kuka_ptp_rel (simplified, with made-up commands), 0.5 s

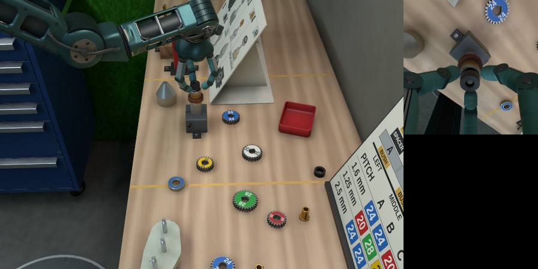R joints 4 40 56 40 -90 99, 602 34 150, 0 0 -100, -19 -98 0, 32, tips 0 -25 152, 21 12 152, -21 12 152. Torso joints 841. Base. Camera 204 -832 858, 31 66 -68, 89 -45 -3

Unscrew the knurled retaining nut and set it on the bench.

PTP_REL {A1 -1.39, A2 -5.45, A3 10.30, A4 -6.88, A5 10.32, A6 23.02}
GRIP(32.8)
